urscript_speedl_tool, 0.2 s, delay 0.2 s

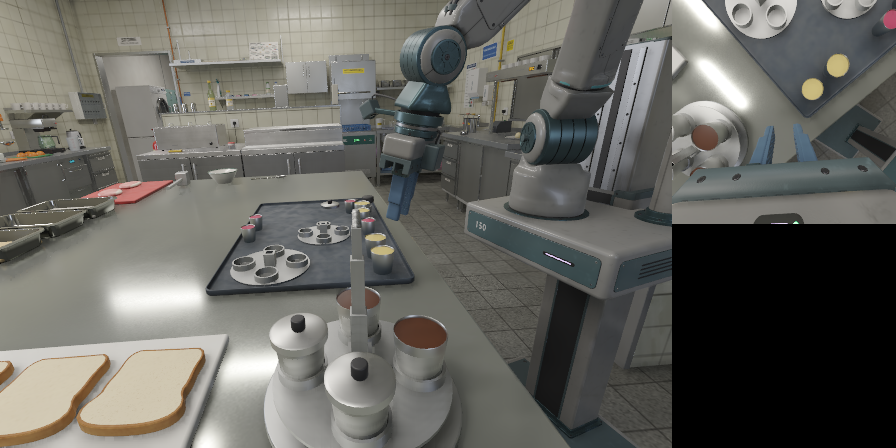R 95 159 509, -17 98 9, 56 2 83, 26. Camera 1170, -2 33 94, 100 5 0

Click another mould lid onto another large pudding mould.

speedl(in_tool([0.132, 0.192, 0.057, 0.03, 0.07, -0.15]), a=5)
rq_move(195)
